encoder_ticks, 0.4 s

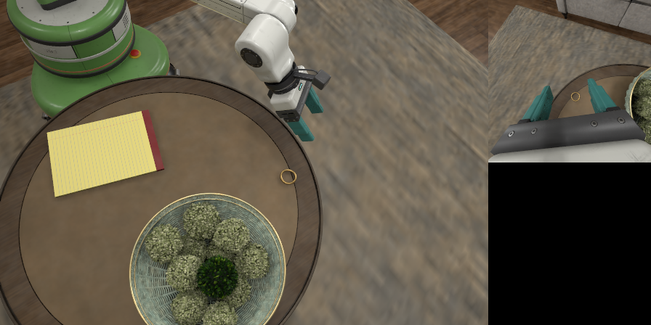R joints -34 18 11 75 4 -56 167, 899 233 299, 51 34 -79, 56 -83 0, 68. Torso joints 499. Camera 1151 -182 980, -33 31 -89, 58 81 7
1659,2255,2170,2899,2099,1415,3952,68,499

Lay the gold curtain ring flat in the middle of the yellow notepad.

1641,2256,2195,2907,2094,1406,3946,68,467
